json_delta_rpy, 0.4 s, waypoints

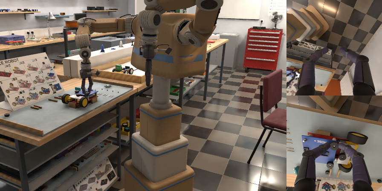R 323 -303 86, 0 0 -100, 80 60 0, 18, tips 0 -18 146, 0 17 146. L 308 308 301, 0 -1 -100, 63 78 0, 31, tips 0 24 146, 0 -23 147. Base. Camera 907 1163 588, -53 -79 -32, -83 55 2

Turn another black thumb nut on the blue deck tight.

{"right": {"position": {"x": 0.0, "y": 0.3, "z": 0.5}, "rotation": {"roll": -0.1, "pitch": -0.2, "yaw": -40.1}, "grip": 0.03, "thumb": {"thumb_x": 0.0, "thumb_y": 11.9, "thumb_z": -4.5}, "index": {"index_x": 0.0, "index_y": -19.2, "index_z": -7.9}}, "left": {"position": {"x": -0.1, "y": -0.1, "z": 0.1}, "grip": 0.25, "thumb": {"thumb_x": 0.0, "thumb_y": 0.0, "thumb_z": 0.1}, "index": {"index_x": 0.0, "index_y": -0.4, "index_z": 0.3}}, "base": {"forward": -0.1, "left": -0.1, "turn_left": 0.0}}
